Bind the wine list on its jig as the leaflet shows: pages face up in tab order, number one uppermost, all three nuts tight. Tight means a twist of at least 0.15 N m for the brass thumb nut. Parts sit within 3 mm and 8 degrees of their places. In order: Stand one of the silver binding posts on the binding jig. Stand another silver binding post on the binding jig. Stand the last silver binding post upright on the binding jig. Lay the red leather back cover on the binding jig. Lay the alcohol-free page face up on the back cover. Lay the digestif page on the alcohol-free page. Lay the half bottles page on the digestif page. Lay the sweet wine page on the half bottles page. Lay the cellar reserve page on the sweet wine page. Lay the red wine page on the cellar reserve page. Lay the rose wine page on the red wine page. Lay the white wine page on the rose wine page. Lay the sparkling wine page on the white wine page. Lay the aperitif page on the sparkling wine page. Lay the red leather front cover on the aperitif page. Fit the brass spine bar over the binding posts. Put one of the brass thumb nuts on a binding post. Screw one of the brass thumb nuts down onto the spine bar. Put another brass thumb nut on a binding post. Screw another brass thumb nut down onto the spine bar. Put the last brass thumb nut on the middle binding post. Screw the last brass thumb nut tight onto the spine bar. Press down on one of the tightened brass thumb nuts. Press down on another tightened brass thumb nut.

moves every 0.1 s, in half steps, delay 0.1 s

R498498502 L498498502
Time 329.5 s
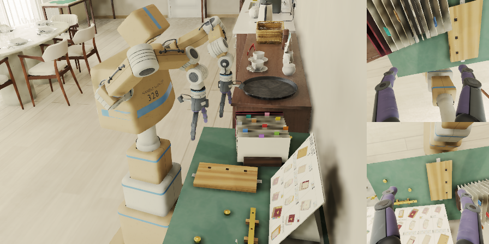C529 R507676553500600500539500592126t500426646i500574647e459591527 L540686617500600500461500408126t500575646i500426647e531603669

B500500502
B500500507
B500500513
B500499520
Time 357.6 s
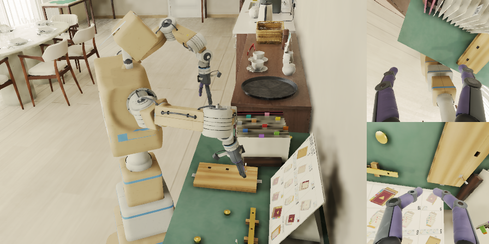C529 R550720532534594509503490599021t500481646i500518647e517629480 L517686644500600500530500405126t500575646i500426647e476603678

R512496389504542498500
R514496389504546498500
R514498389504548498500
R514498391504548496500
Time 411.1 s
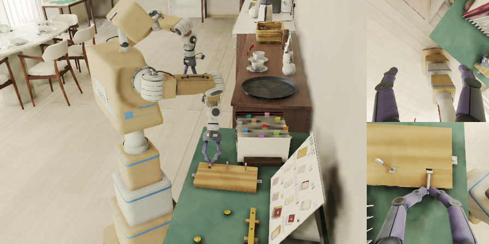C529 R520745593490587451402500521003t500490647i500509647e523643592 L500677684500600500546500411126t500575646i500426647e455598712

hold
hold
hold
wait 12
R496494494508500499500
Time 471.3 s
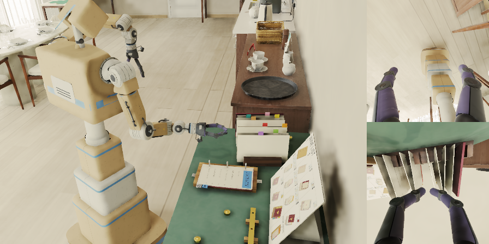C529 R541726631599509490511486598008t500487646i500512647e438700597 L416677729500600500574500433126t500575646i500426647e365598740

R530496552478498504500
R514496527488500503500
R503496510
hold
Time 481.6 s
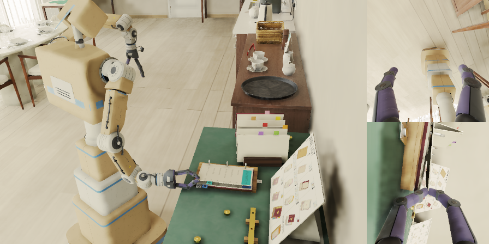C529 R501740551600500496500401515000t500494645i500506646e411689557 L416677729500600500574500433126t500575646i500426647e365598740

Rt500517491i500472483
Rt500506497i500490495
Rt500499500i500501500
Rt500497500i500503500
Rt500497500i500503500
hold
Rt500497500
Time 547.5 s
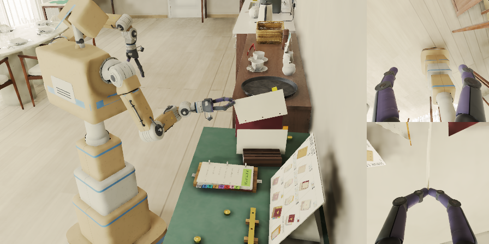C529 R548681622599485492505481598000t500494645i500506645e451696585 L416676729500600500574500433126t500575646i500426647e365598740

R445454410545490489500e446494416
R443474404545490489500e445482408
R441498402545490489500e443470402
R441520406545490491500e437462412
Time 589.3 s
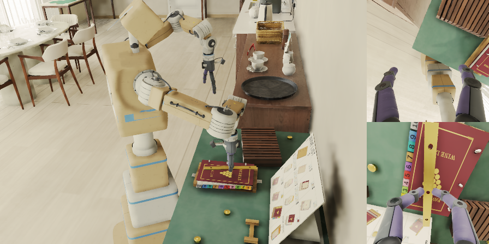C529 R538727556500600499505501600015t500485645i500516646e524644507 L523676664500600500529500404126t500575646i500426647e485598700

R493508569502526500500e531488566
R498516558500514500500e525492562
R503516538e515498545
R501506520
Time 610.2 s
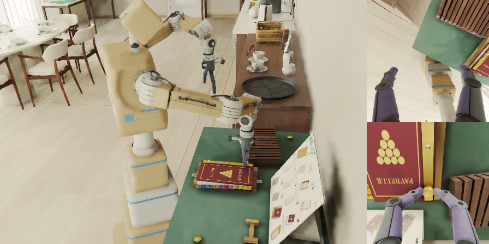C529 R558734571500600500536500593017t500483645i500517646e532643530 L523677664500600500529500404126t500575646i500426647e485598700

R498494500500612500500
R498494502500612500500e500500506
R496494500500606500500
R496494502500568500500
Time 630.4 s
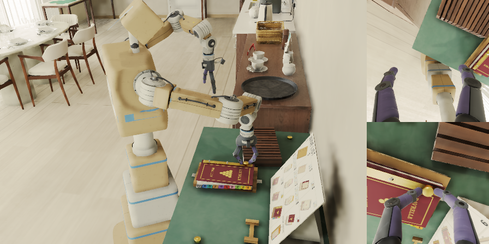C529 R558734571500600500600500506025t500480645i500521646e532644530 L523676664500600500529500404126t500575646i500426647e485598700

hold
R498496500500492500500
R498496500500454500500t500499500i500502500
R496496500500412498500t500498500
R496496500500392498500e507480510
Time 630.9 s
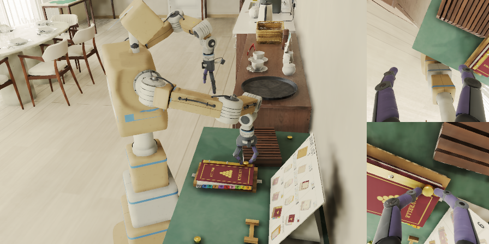C529 R559733571499600500598501520025t500479645i500521646e532643530 L523677664500600500529500404126t500575646i500426647e485598700

R496496500500388500500
R498496502500386500500
R498496500500386500500
R496496500500388500500
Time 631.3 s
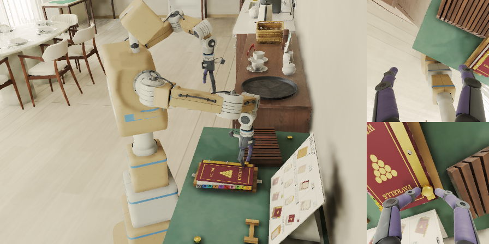C529 R558733571500600500553500585029t500477645i500522646e533639531 L523676664500600500529500404126t500575646i500426647e485598700

R496496500500386500500e505478514
R496498500500386500500
R498496500500386500500
R498496502500386500500
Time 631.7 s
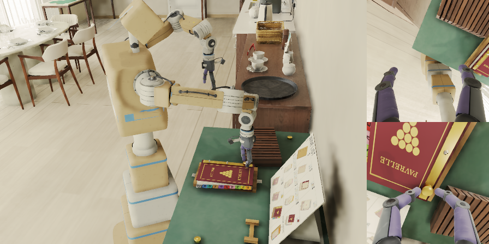C529 R558734571500600500473500596029t500477645i500522646e534635532 L523676664500600500529500404126t500575646i500426647e485598700

R498496502500386500500
R496496500500388498500e503478514
R496496500502388498500
R496496500500386500500
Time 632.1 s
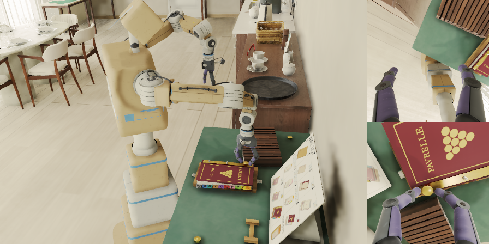C529 R559733571500600500411500545029t500477645i500522646e535631534 L523677664500600500529500404126t500575646i500426647e485598700

R498496500500386500500e501496510
R498496500500386500500e500506504
R496498500500388500500
R498498500500390498500e500502506
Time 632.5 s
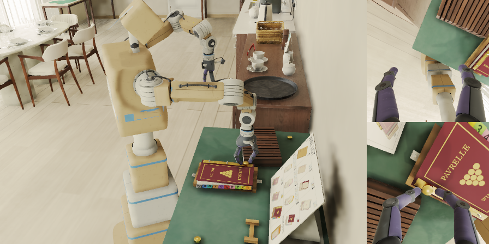C529 R558733571499600500407500463029t500477645i500522646e535629535 L523676664500600500529500404126t500575646i500426647e485598700

R498496500500388498500e500504504
R496498500500388500500e500508504
R496496500500388500500
R496496500500388500500e498504502
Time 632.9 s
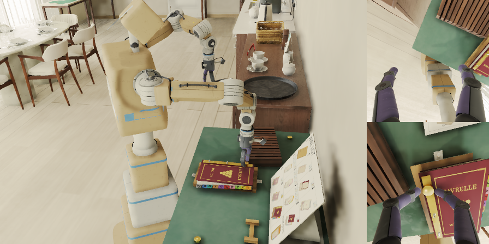C529 R558733571500600500464500407029t500477645i500522646e535629535 L523676664500600500529500404126t500575646i500426647e485598700

R498496500500386498500
R498498500502388500500e502504504
R498496500500396500500
R498496500500432500500
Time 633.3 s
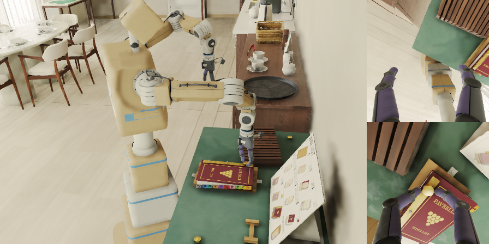C529 R558734571500600500544500410029t500477645i500522646e535629535 L523677664500600500529500404126t500575646i500426647e485598700

hold
R496496500500496500500
hold
Rt500504500i500496500
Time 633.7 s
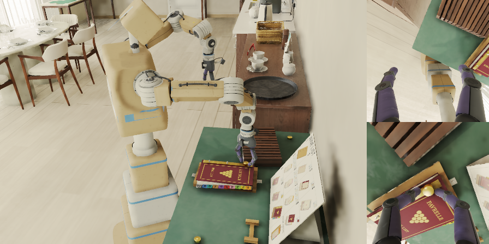C529 R558733571500600500569500428029t500477645i500522646e535628536 L523676664500600500529500404126t500575646i500426647e485598700

R496500500
R496502502i500496500
Rt500504500i500496500
Ri500501500
R498498500t500499500i500498499
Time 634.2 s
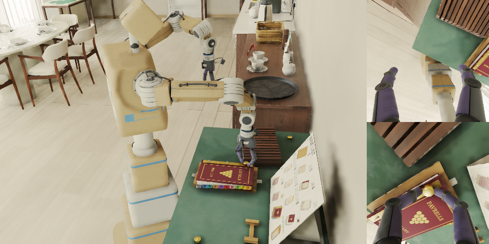C529 R558734571500600500569500428022t500482646i500520647e535628536 L523677664500600500529500404126t500575646i500426647e485598700

R498498500t500508497i500484494
Rt500517492i500471487
Rt500524488i500464481
Ri500466482
Rt500524489i500466482
Rt500523489
hold
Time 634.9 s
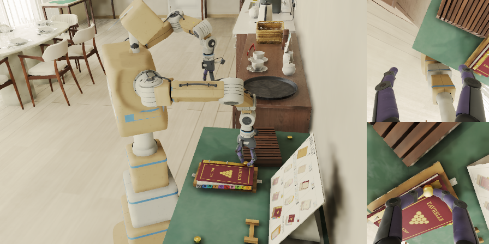C529 R558734571500600500569500428018t500483645i500517646e535628536 L523676664500600500529500404126t500575646i500426647e485598700

hold
R496496500500508500500
R496496500500544500500
R496496500500582500500
R496496500500600500500
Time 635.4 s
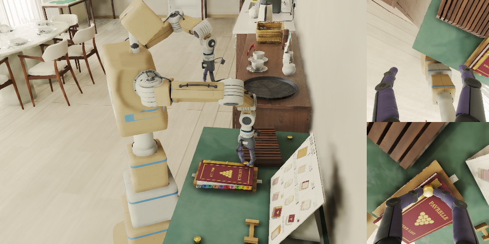C529 R558734571500600500552500415018t500483645i500517646e535629536 L523677664500600500529500404126t500575646i500426647e485598700

R496496500500606500500
R496496502500606500500
R496496502500606500500
R496496500500606500500
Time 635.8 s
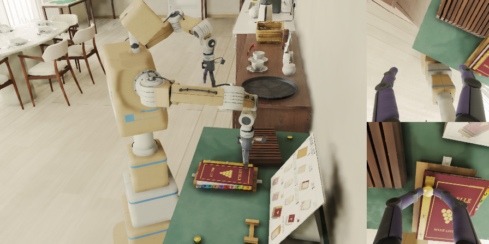C529 R559734571500600501478500402018t500483645i500517646e534633533 L523676664500600500529500404126t500575646i500426647e485598700

R496496500500606500500
R496496502500604500500
R496496502500606500500
R496496502500606500500
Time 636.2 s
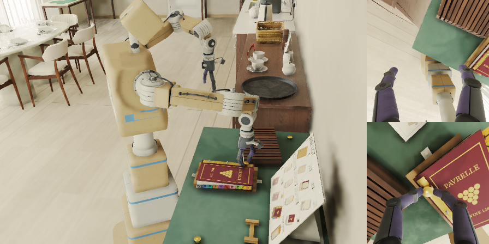C529 R559734571500600501416500446018t500483645i500517646e534638531 L523676664500600500529500404126t500575646i500426647e485598700

R496496502500604500500
R496496502500606502500
R496496502500604502500e498510506
R496496502500606500500
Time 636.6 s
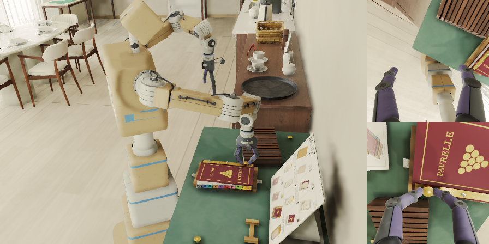C529 R559734571500600501402499519018t500483645i500517646e533642530 L523676664500600500529500404126t500575646i500426647e485598700

R496496502498606500500e501502508
R496496502500606500500
R496496502500598500500e503496508
R496496502500562500500
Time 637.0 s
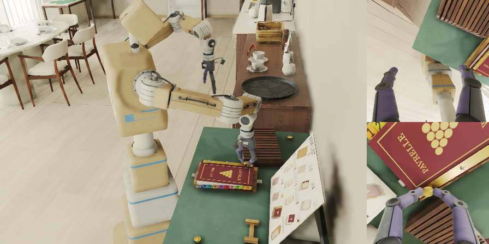C529 R559734571500600500443500582018t500483645i500517646e532643530 L523677664500600500529500404126t500575646i500426647e485598700

R496496502500524500500
hold
hold
R496496502500546500500
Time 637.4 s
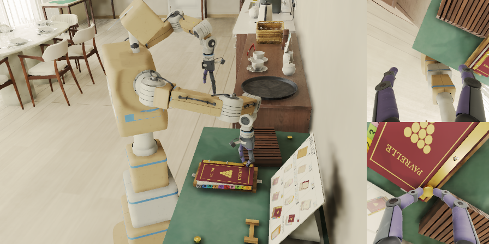C529 R559734571500600500460500592018t500483645i500517646e533642530 L523677664500600500529500404126t500575646i500426647e485598700

R496496502500584500500e500498504
R496496502500564500500
R496494502500524500500
hold
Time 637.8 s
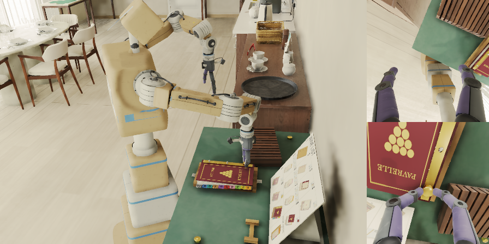C529 R558734571500600500500500600018t500483645i500517646e533642530 L523676664500600500529500404126t500575646i500426647e485598700

R496496502
R496496502500508500500
R496496502500546500500
R496496502500580500500e500498504
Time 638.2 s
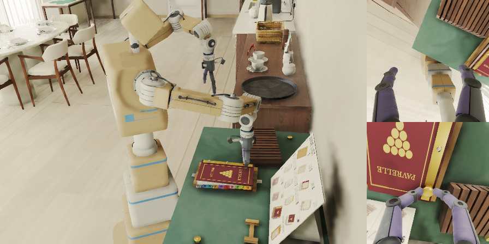C529 R558734571500600500506500600018t500483645i500517646e533642530 L523676664500600500529500404126t500575646i500426647e485598700

R500496502500564498500
R502496500500526498500
hold
R500496500500502500500
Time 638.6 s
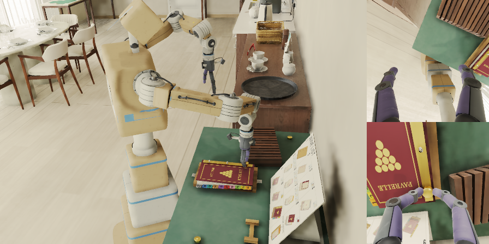C529 R558734571500600500540500592017t500483645i500517646e533642530 L523676664500600500529500404126t500575646i500426647e485598700

hold
hold
R500496500500546498500
R500496500500584498500e500504504
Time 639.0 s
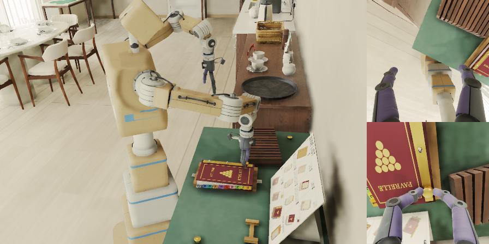C529 R558734571500600500544500590017t500483645i500517646e533642530 L523677664500600500529500404126t500575646i500426647e485598700

R500496500500566500500
hold
hold
R504496494500502498500
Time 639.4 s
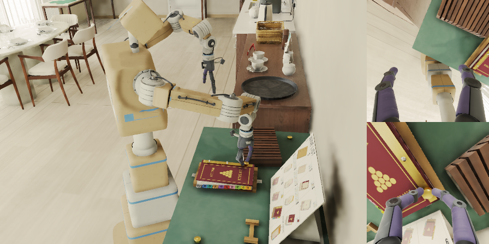C529 R558734572499600501573500568015t500484645i500515645e533643530 L523677664500600500529500404126t500575646i500426647e485598700

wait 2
Rt500518492i500476489
Rt500506498i500491497
Rt500499500i500501500
Rt500497500i500503500
Rt500496500i500504500
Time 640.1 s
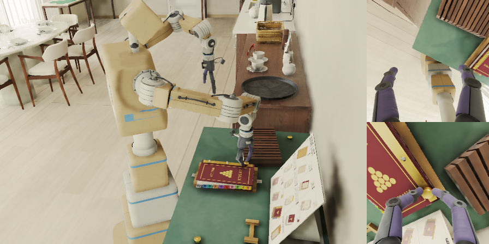C529 R558734572500600501574499567018t500482645i500516646e532643530 L523677664500600500529500404126t500575646i500426647e485598700

R500496496498500500500t500493500i500508500
Rt500492500i500509500
Rt500496500i500506500
hold
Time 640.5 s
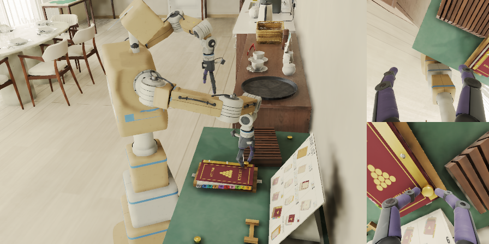C529 R559734571500600500574500567033t500474645i500524646e533643530 L523677664500600500529500404126t500575646i500426647e485598700

hold
R496494500
R496480500t500500501e504482504
R498462500e506462502
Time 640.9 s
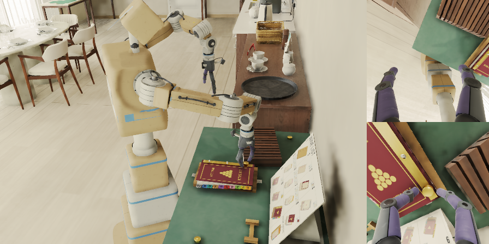C529 R558733571500600500574500567037t500473645i500526646e533643530 L523677664500600500529500404126t500575646i500426647e485598700

R498446502e508450503
R496438502e504444500
R496444500e502450502
R496456500e502460506
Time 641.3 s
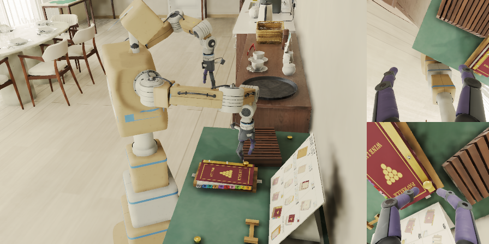C529 R558723571500600500574499567037t500473646i500526646e534633529 L523676664500600500529500404126t500575646i500426647e485598700

R496474500e503474508
R498488500
hold
hold
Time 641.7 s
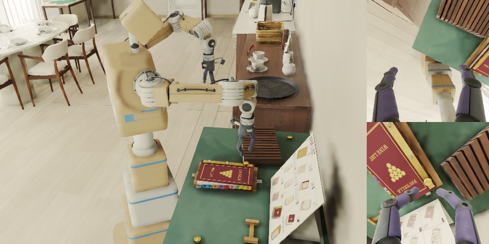C529 R558718571500600500574500567037t500473646i500526646e534627529 L523677664500600500529500404126t500575646i500426647e485598700

hold
hold
R496500500
hold
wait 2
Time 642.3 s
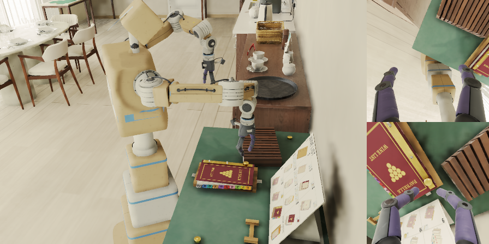C529 R558719571500600500574500567037t500473646i500526646e534627529 L523676664500600500529500404126t500575646i500426647e485598700

B500500496
B500500483
B499501466
B498501451
B498501441
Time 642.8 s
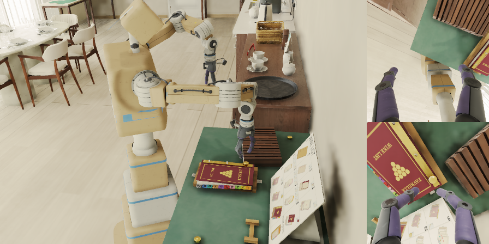C529 R556719565500600500577500563037t500473646i500526646e529627524 L526677660500600500524500403126t500575646i500426647e489598697

B499501434
R498498500 B499501435
B498501443
B498501452
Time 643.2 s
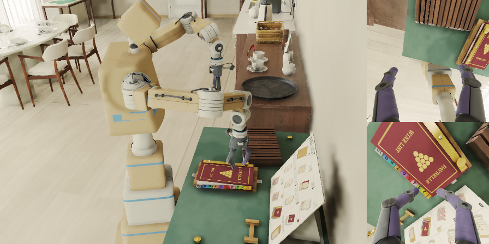C529 R546719544500600500588500548037t500473646i500526646e512627509 L533676643500600500506500400126t500575646i500426647e503598687

B499501469
hold
hold
hold
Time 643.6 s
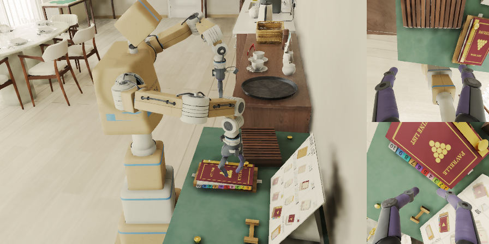C529 R538719534500600500592500539037t500473646i500526646e501627503 L535676633500600501496501400126t500575646i500426647e510598680

hold
hold
R485502481500480500500t500499500
R471508458500458500500
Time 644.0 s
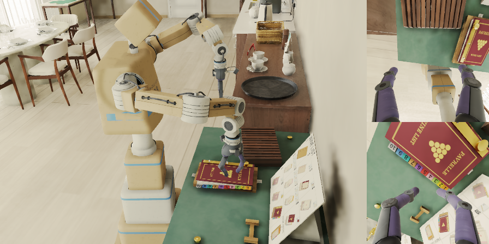C529 R538719534500600500592500539037t500473646i500526646e501627503 L535677634500600500496500400126t500575646i500426647e510598680

R459514437500438500500
R452516425500426500500
R450516421500422500500
R450518419500422500500
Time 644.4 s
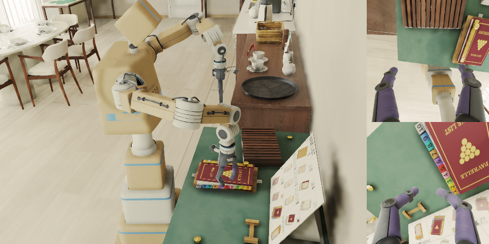C529 R531722522500600500568500574038t500472646i500526646e494627492 L535676634500600500496500400126t500575646i500426647e510598680

R448518420500420500500e448496452
R448518420500418500500e445502454 Le500500496
R448518420500418500500e441512456 Le500500498
R448518420498420500500e439518460 Le502502496
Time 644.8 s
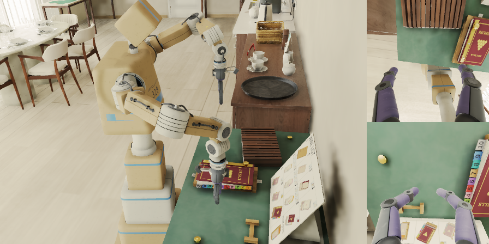C529 R520727504500600501515499599038t500472646i500526646e481627481 L535677634500600500496500400126t500575646i500426647e510598680

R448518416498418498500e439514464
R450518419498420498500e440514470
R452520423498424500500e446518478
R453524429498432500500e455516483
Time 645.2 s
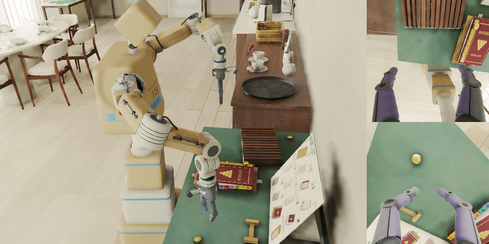C529 R510732487500600500457500590038t500472646i500526646e467630472 L535677634500600500496500400126t500575646i500426647e510598680

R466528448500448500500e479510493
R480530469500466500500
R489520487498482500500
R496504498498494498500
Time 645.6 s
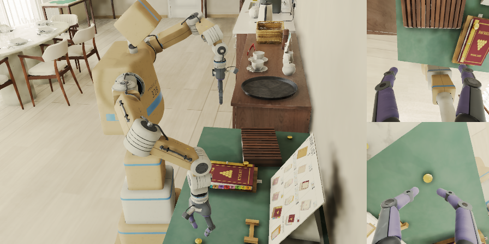C529 R502738475500600501426499567038t500472646i500526646e461633470 L535676634500600500496500400126t500575646i500426647e510598680

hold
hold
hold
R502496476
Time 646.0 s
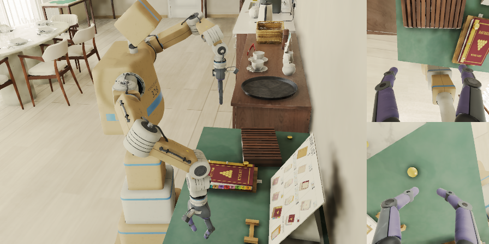C529 R502739474500600500424500565038t500472646i500526646e460633470 L535676634500600500496500400126t500575646i500426647e510598680

R508496449
R510496441
R508496447
R504496468
